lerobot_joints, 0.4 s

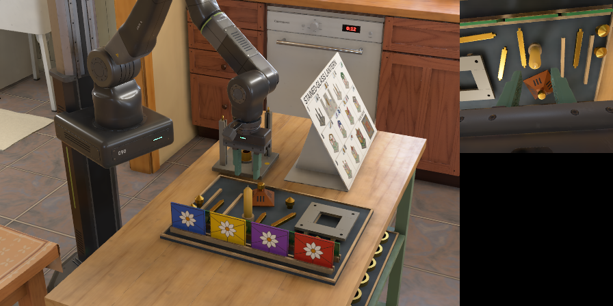R joints -9 48 79 0 54 76, 608 19 154, -1 1 -100, -93 -38 1, 40. Torso joints 487. Base. Camera 1669 -991 958, -66 59 -46, 67 74 -1
{"j1.pos": -8.7, "j2.pos": 47.8, "j3.pos": 78.7, "j4.pos": 0.4, "j5.pos": 53.8, "j6.pos": 76.2, "grip.pos": 36, "t1.pos": 487.1, "forward.pos": 0.0, "left.pos": 0.0, "turn_left.pos": 0.0}

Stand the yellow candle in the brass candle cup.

{"j1.pos": -8.6, "j2.pos": 49.2, "j3.pos": 78.9, "j4.pos": 0.1, "j5.pos": 52.0, "j6.pos": 76.3, "grip.pos": 36, "t1.pos": 487.2, "forward.pos": -0.1, "left.pos": 0.2, "turn_left.pos": 0.0}
